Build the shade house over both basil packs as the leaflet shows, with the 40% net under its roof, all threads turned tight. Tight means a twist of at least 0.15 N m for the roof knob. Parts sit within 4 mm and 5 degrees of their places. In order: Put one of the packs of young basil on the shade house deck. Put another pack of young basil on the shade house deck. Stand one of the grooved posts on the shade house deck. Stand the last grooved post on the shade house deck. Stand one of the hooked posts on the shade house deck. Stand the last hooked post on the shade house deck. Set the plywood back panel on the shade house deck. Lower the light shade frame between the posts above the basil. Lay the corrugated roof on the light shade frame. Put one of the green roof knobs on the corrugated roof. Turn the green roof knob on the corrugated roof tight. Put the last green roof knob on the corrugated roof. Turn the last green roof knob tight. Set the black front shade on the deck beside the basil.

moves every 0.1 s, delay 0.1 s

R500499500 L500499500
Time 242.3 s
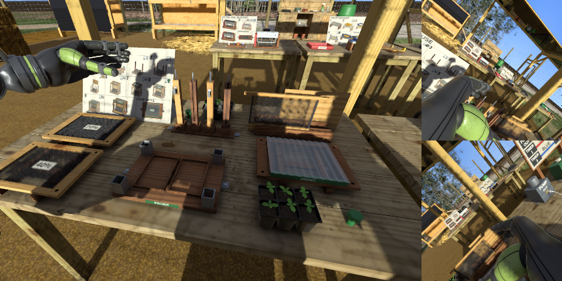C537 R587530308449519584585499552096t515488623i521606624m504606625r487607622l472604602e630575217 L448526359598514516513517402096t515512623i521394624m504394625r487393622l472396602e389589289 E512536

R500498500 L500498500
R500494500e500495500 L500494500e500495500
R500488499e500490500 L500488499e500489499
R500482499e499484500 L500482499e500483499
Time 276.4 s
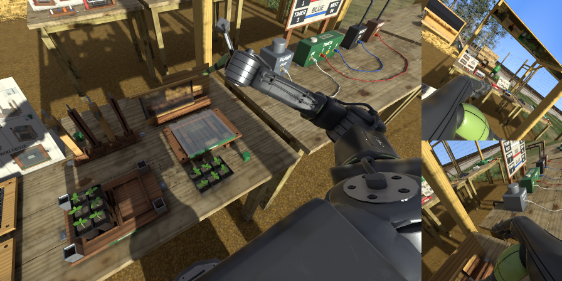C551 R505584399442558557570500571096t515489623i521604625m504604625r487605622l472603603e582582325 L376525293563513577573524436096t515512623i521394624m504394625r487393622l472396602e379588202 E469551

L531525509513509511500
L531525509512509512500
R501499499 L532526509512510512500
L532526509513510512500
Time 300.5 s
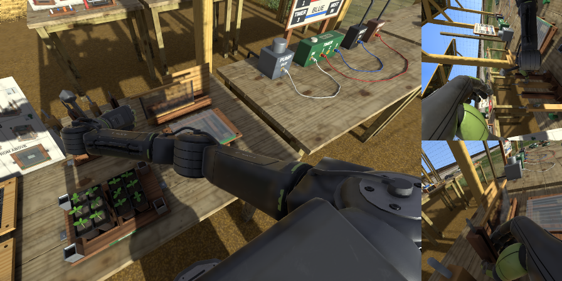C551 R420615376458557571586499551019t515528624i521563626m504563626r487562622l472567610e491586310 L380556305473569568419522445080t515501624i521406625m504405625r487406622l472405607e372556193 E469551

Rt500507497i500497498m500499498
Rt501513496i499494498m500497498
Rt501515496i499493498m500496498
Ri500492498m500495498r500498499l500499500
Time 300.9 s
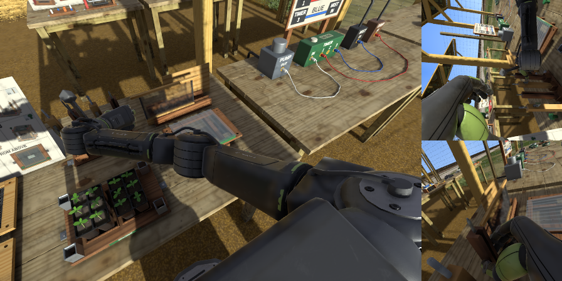C551 R420615376458557571586499551018t516529624i521563625m504563625r487558622l472560610e491586310 L380556305473569568419522445080t515501624i521406625m504405625r487406622l472405607e372556193 E469551

R502497499t501514496i500491498m501494498l500498500
R502488500
R502479500r501497499e500487508
R502474499e500483511
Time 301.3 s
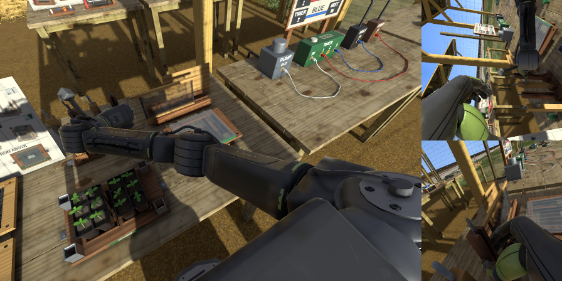C551 R420612376458557571586499551017t516530624i521562626m504562625r487558622l472558610e491586311 L380556305473569568419522445080t515501624i521406625m504405625r487406622l472405607e372556193 E469551

R502476500e500483510
R502486499
R502494500
hold
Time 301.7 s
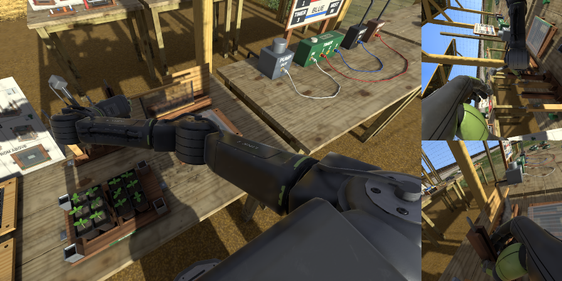C551 R420605375458557571586499551017t516530624i521562626m504562625r488557622l472558610e492580315 L380557305473569568419522445080t515501624i521406625m504405625r487406622l472405607e372556192 E469551

hold
E502499
E518499
E548499
E582499
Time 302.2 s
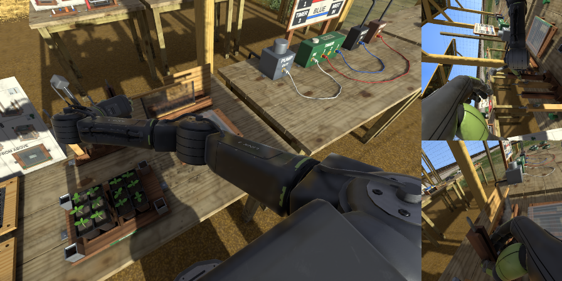C551 R422605377460557571587499550017t516530624i521562626m504562625r488557622l472558610e494580315 L381557307474569568418522446080t515501624i521406625m504405625r487406622l472405607e371556195 E470550

E608498
E619498
E612498
E586498
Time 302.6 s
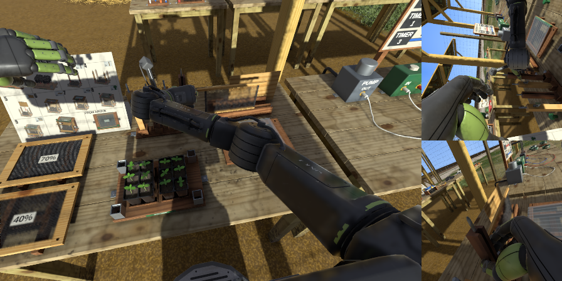C551 R486605395491557582599499512017t516530624i521562626m504562625r488557622l472558610e527580310 L421557347503569573404522483080t515501624i521406625m504405625r487406622l472405607e367556247 E494550

Rt499515495 E551499
hold
hold
hold
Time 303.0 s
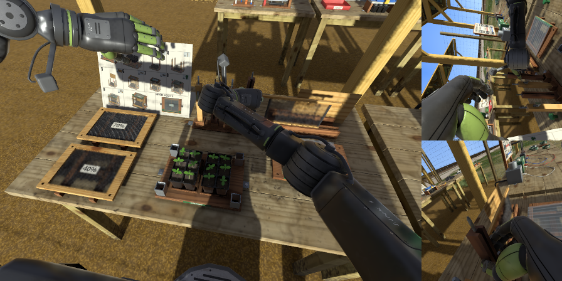C550 R534605391515557581598499482017t516530624i521562626m504562625r488557622l472558610e549580298 L458557364524569569403522511080t515501624i521406625m504405625r487406622l472405607e378556285 E510550

hold
hold
hold
R501496498500495500500e512498501
R502493497500489500500e526498502
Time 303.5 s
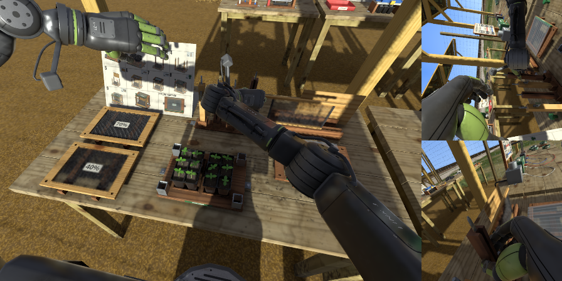C550 R536605391515557581598499482017t516530624i521562626m504562625r488557622l472558610e550580298 L459557364524569569403522512080t515501624i521406625m504405625r487406622l472405607e378556286 E511550

R503489496500485500500e533503498
R502487494500483500500e534505495
R501486492501482500500e536503493
R499485490501481500500
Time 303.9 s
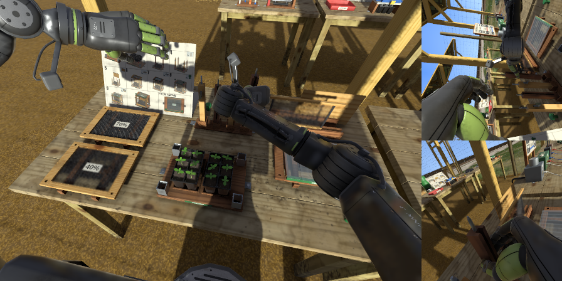C550 R535601390496557582600499505017t516530624i521562626m504562625r488557622l472558610e564581297 L459557364524569569403522512080t515501624i521406625m504405625r487406622l472405607e378556286 E511550

R497486487500481499500
R494487484500481499500
R492488482501481500500
R489490480501481500500e526498490
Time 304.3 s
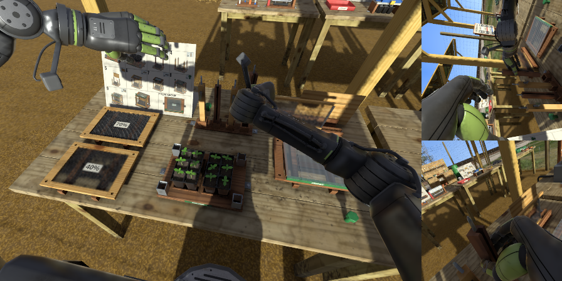C550 R532595384474557578594498533017t516530624i521562626m504562625r488557622l472558610e578582293 L459557364524569569403522512080t515501624i521406625m504405625r487406622l472405607e378556286 E511550

R485492478500482500500e523497491
R481493478500482500500e518498492
R476496478500481500500e513500493
R472499479501481500500e508501495
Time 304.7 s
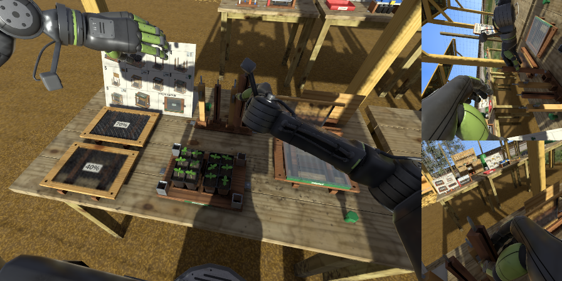C550 R524592375454556568582497558017t516530624i521562626m504562625r488557622l472558610e588581289 L459557364524569569403522512080t515501624i521406625m504405625r487406622l472405607e378556286 E511550

R467501481501481500500e503501498
R463502483500481500500e498501501
R458503485500481500500e492501504
R455505487501481500500e487502506
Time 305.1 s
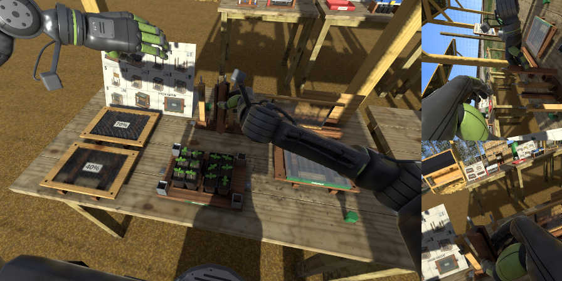C550 R508593367436556553562497578017t516530624i521562626m504562625r488557622l472558610e590581288 L459557365524569569403522512080t515501624i521406625m504405625r487406622l472405607e378556286 E511550

R453506489501481499500e482500509
R452507491500482499500e480499510
R451508491500482500500e477498511
R453509491501482500500e477498510
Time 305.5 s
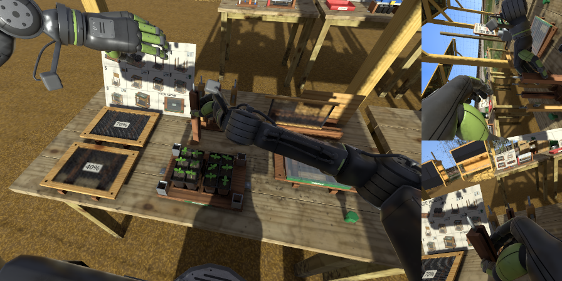C550 R486597362425556534538496592017t516530624i521562626m504562625r488557622l472558610e583582291 L459557365524569569403522512080t515501624i521406625m504405625r487406622l472405607e378556286 E511550

R462507490501485500500e481499507
R473504490500489500500e486498505
R487502494500494500500e493497503
hold
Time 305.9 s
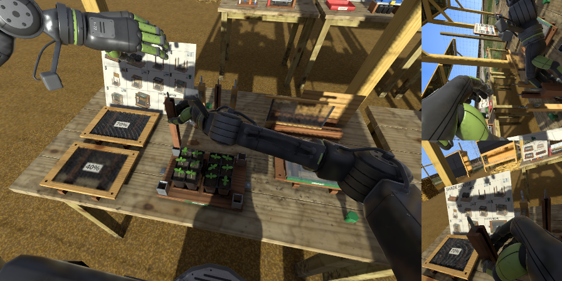C550 R471600358419556518519495598017t516530624i521562626m504562625r488557622l472558610e575581294 L459557364524569569403522512080t515501624i521406625m504405625r487406622l472405607e379556286 E511550

hold
hold
hold
R500503499501501500500t499514496i500490496r500499500
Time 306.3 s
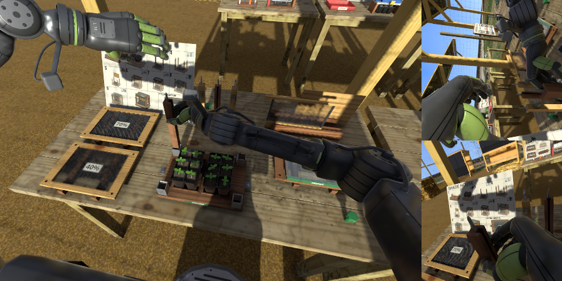C550 R470600358419556518518495598017t516530624i521562626m504562625r488557622l472558610e575581295 L459557364524569569403522512080t515501624i521406625m504405625r487406622l472405607e378556286 E511550

R499508500501502500500
R499511500
R500511499i499492498r500497499
R501517498
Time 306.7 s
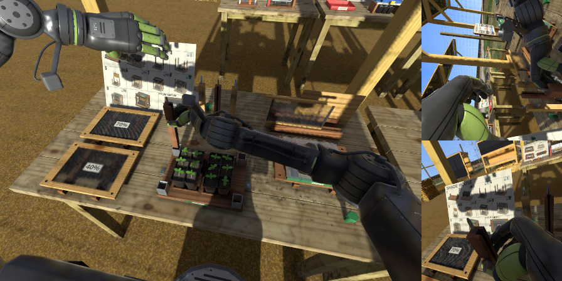C550 R470603359419556520520494598017t515529624i522561625m505562625r487558622l472558610e573583294 L459557365524569569403522512080t515501624i521406625m504405625r487406622l472405607e378556286 E511550

R501522499
R501521499
R500517498
R500510498
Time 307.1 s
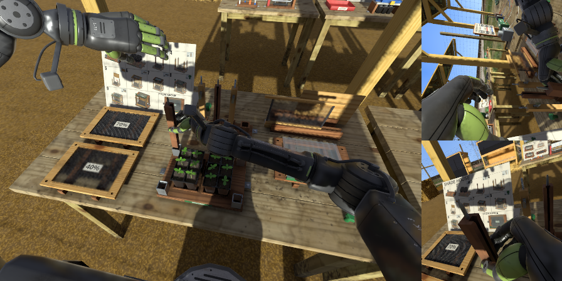C550 R470610359419556520520494598017t515530624i521562625m505562625r487557622l472558610e572588292 L459557365524569569403522512080t515501624i521406625m504405625r487406622l472405607e378556286 E511550

hold
hold
hold
R501494498e500493504
R501486498e501489506
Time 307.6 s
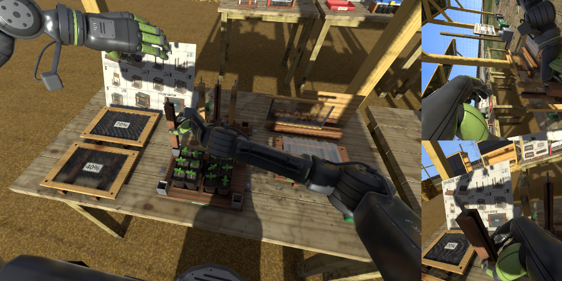C550 R470612359420556520520494598017t515530624i521562625m505562625r487557622l472558610e572589291 L459557365524569569403522512080t515501624i521406625m504405625r487406622l472405607e378556286 E511550

R500479499e501487506
R501478498e501487506
R501479498e501487506
R501482499
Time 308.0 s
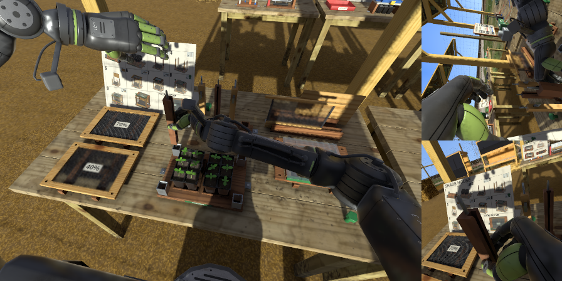C550 R470605359420556520520494598017t515530624i521562625m504562625r487557622l472558610e573584293 L459557364524569569403522512080t515501624i521406625m504405625r487406622l472405607e378556286 E511550

R501488499
Rt501514496m499496499
R501498499
hold
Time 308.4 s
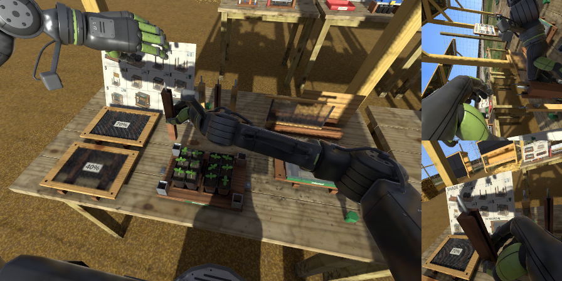C550 R470600359420556519520494598017t515530624i521562626m504562625r487557622l472558610e574581295 L459557364524569569403522512080t515501624i521406625m504405625r487406622l472405607e378556286 E511550

hold
hold
R501499499498500498500
R501498499495500496500
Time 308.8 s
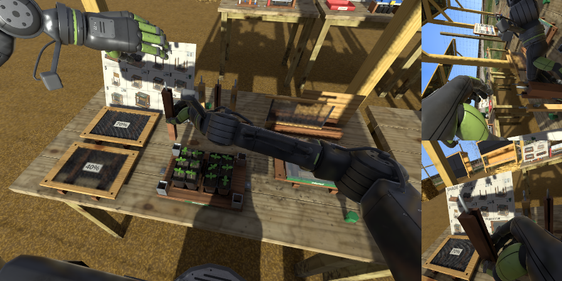C550 R470600359420557519520495598017t515530624i521562626m503562626r487557622l472558610e574581295 L459557364524569569403522512080t515501624i521406625m504405625r487406622l472405607e378556286 E511550

R500498499493499494500
R500498499492499493500
R501498500493499494500
R501498500495499496500
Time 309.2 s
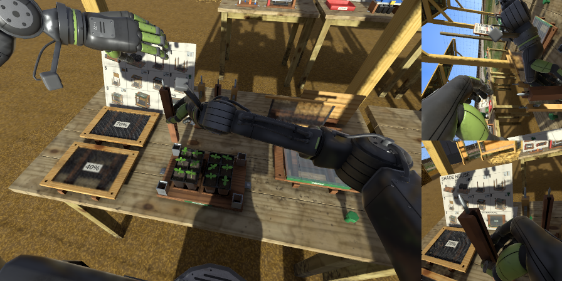C550 R470600359425565512519504598017t515530624i521562626m503562626r487557622l472558610e572574298 L459557364524569569403522512080t515501624i521406625m504405625r487406622l472405607e378556286 E511550

R501499499497500498500
hold
hold
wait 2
R501500498504500502500
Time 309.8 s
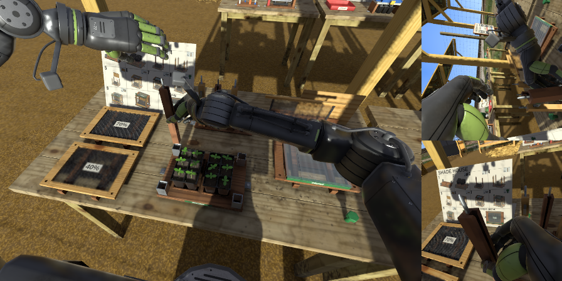C550 R470600359427567509519507598017t515530624i521562626m503562626r487557622l472558610e571572299 L459557364524569569403522512080t515501624i521406625m504405625r487406622l472405607e378556286 E511550

R501502497508500504500
R501505496508500505500
R501506497505500504500
R501508498e500508497
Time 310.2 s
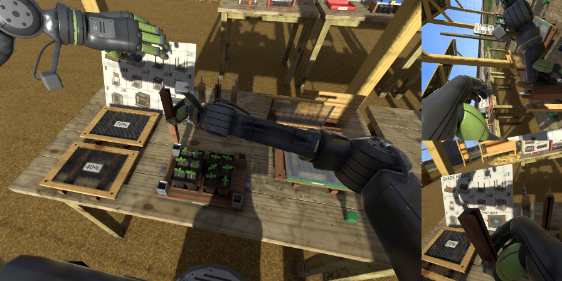C550 R470601359424563515518499598017t515530624i521562626m503562626r487557622l472558610e572577297 L459557364524569569403522512080t515501624i521406625m504405625r487406622l472405607e378556286 E511550

R500510499501500500500e498504499
R500514499e498507498
R501518498e497511496
R501516498e498510496
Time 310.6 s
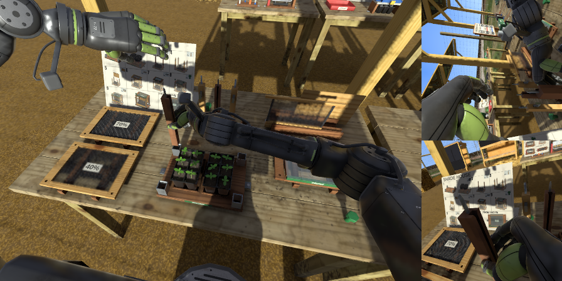C550 R470606359423562516518497598017t515530624i521562626m503562626r487557622l472558610e572580296 L459557364524569569403522512080t515501624i521406625m504405625r487406622l472405607e378556286 E511550

R501511498
R501507499
Ri500490496m501495498
hold
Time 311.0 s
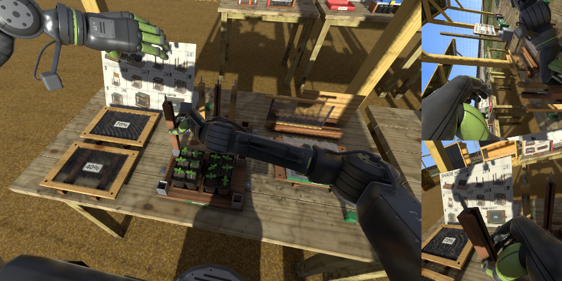C550 R470611359423562516518497598017t516530624i521562626m503562626r487557622l472558610e572583294 L459557364524569569403522512080t515501624i521406625m504405625r487406622l472405607e378556286 E511550

R500502498
R500500498
R501493498
R501485498
R501478499
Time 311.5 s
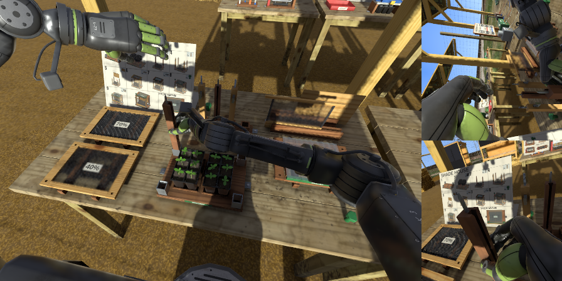C550 R470611358423562516518498598017t516529624i522562625m504561625r487556622l472558610e572583294 L459557365524569569403522512080t515501624i521406625m504405625r487406622l472405607e378556286 E511550

R501478499 L501498498
R501478499e501485505
R501481498e501486505
R501488499t499514496i499491497
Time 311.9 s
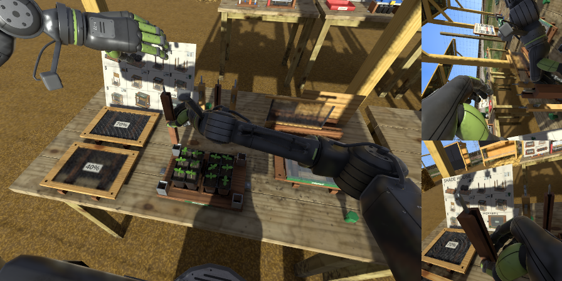C550 R470602359423562516518498598017t516529624i522562625m504561625r487556622l472558610e573578296 L459557365524569569403522512080t515501624i521406625m504405625r487406622l472405607e378556286 E511550

hold
hold
hold
R500502499498499499500
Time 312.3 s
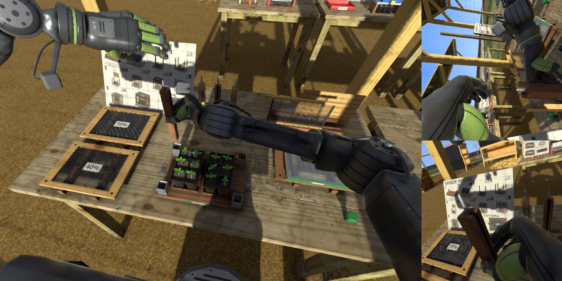C550 R470599359423562516518498598017t516529624i522562625m504561625r487557622l472558610e573576297 L459557365524569569403522512080t515501624i521406625m504405625r487406622l472405607e378556286 E511550

R501504499495498497500
R501506499496498497500
R501508499498499499500
R501510499
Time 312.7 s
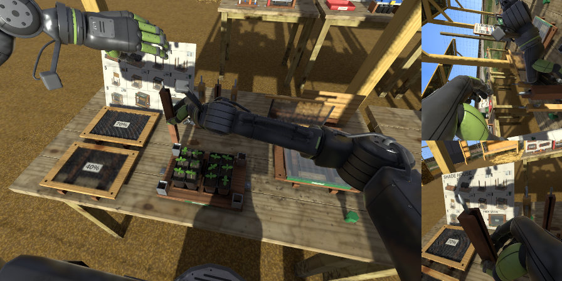C550 R470601359425565511516502599017t516529624i522562625m504561625r487557622l472558610e572574298 L459557365524569569403522512080t515501624i521406625m504405625r487406622l472405607e378556286 E511550

R501511499500500500500
R501514498
R501515498
R501513499e498505498
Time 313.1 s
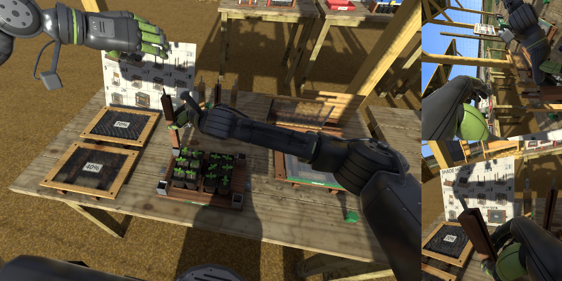C550 R470607359425565511516502599017t516529624i522562625m504561625r487557622l472558610e572577297 L459557364524569569403522512080t515501624i521406625m504405625r487406622l472405607e378556286 E511550

R501510499
R501505499
hold
hold
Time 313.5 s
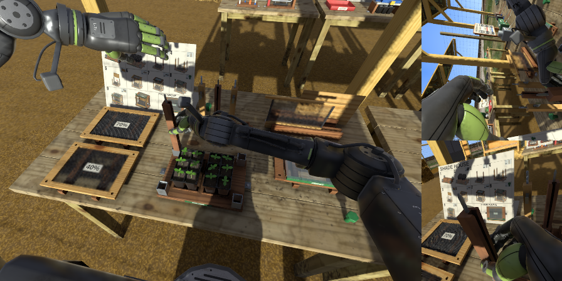C550 R470612359425565511516502599017t516529624i522562625m504561625r487557622l472558610e571580296 L459557365524569569403522512080t515501624i521406625m504405625r487406622l472405607e378556286 E511550

hold
R501498499
R501494499501500501500
R501493500504501502500
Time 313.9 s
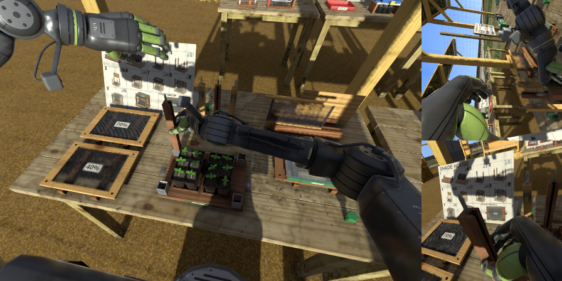C550 R470611359425565511516502599017t516529624i522562625m504561625r487557622l472558610e571579296 L459557365524569569403522512080t515501624i521406625m504405625r487406622l472405607e378556286 E511550

R501494500506501503500
hold
hold
R501498499500500501500
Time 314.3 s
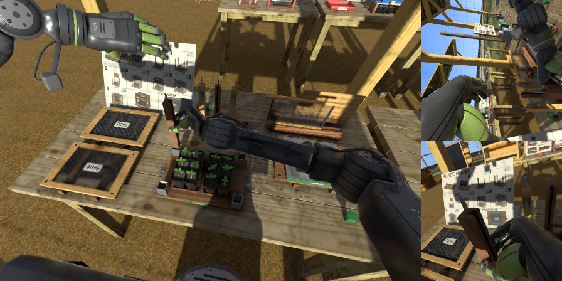C550 R470610359423562515517497599017t516529624i522562625m504561625r487557622l472558610e572582295 L459557364524569569403522512080t515501624i521406625m504405625r487406622l472405607e378556286 E511550

hold
hold
R500503498
R500508498501500500500
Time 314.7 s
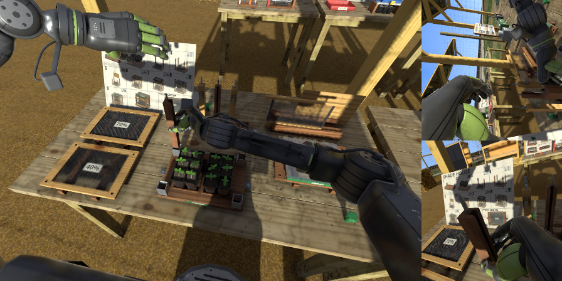C550 R470610359423561515517497599017t516529624i522562625m504561625r487557622l472558610e572582295 L459557365524569569403522512080t515501624i521406625m504405625r487406622l472405607e378556286 E511550

R500511498
R501511499
R501514499e497506498
R501516499e496507498
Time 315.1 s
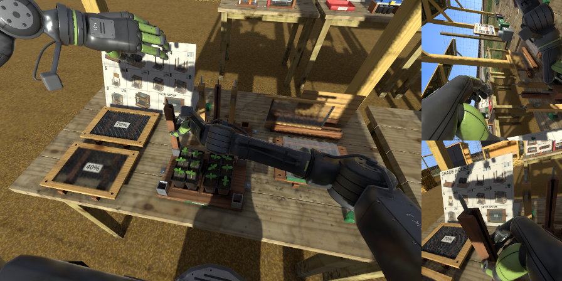C550 R470615359423561515517497599017t516529624i522562625m504561625r487557622l472558610e571586293 L459557365524569569403522512080t515501624i521406625m504405625r487406622l472405607e378556286 E511550

R501515499e496508497
R501511498e496507498
R501505498
hold
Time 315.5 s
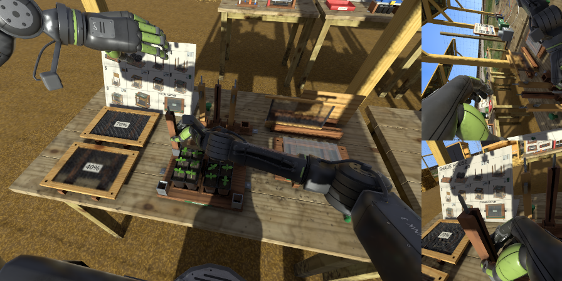C550 R470621359423561515517497599017t516529624i522562625m504561625r487557622l472558610e570588292 L459557364524569569403522512080t515501624i521406625m504405625r487406622l472405607e378556286 E511550

R501499499
hold
Rt499511497i499494498m500497499 Lt500493500i500507500m500506500r500506500l500506502
Rt500504499i500498499m500499499r500499500 Lt500487500i500513500m500512500r500512500l500512502
Rt500499500i500501500m500501500r500501500l500501500 Lt500487500i500513500m500512500r500512500l500513501
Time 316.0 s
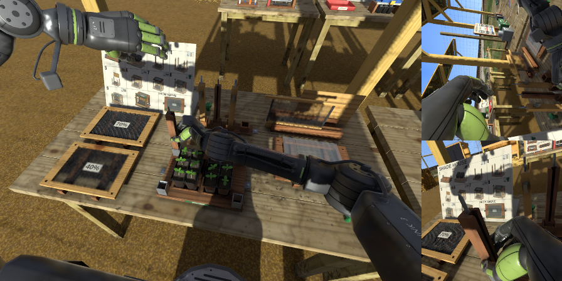C550 R470621359423561515517497599017t516529624i521562625m504562626r487557622l472558610e570589292 L459557365524569569403522512072t515497624i521410625m504409625r488409622l472410609e378556286 E511550

Rt500497500i500503500m500503500r500504500l500504500 Lt500488500i500511500m500512500r500512500l500509499
Rt500495500i500505500m500505500r500506500l500506500 Lt500497500i500502500m500501500r500506500l500502499
Rt500488500i500512500m500513500r500518500l500514500 Lt501488499i500506499m500503499r500505500l500501500
Rt500492500i500510500m500511500 Lt500497500i500503500m500504500l500501500
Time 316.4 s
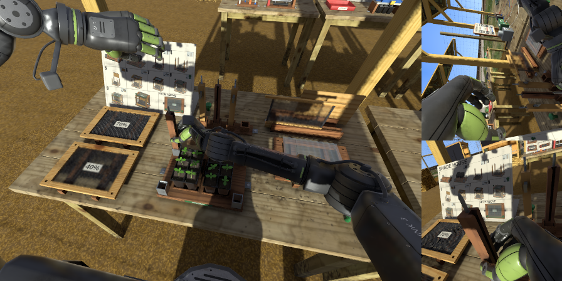C550 R470621359423561515517497599026t516525624i521567625m504566625r487562622l472563610e570589292 L459557365524569569403522512049t515485624i521422625m504419625r488422622l472421609e378556286 E511550

Rr500510499l501510500 Lt500493500i500505500m500504500
Rr500503500l500507499 Lt500502500i500500501m500503500
Rr500501500 Lt500502500
hold
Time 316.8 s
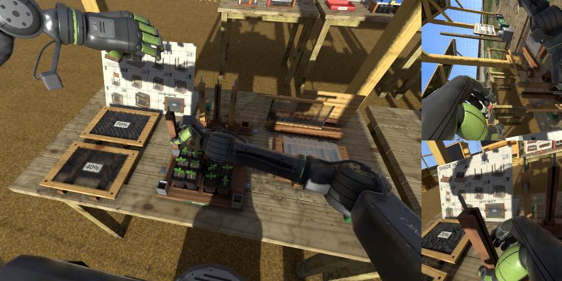C550 R470621359423561515517497599042t516518624i521575625m504576626r487576622l473576609e570589292 L459557365524569569403522512039t515479624i521426626m504424625r488424622l472422609e378556286 E511550

R505495498l500501500 L504501499499497497500
R509492497 L507504499498493493500
R513489497 L509507499498489490500
R514488496 L510507500497487489500
